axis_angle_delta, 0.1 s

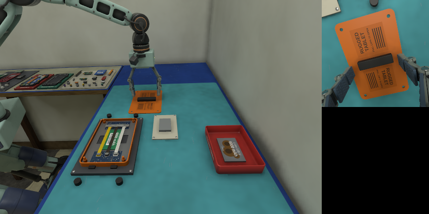R 627 -43 45, 1 0 -100, -92 40 -1, 98. Base. Camera 429 -744 400, 30 80 -52, 93 -38 -4

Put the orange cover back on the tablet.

position: 0.0 0.0 -0.8; rotation: 0.68 -0.66 0.32 0.1
base: 0.0 0.0 0.0
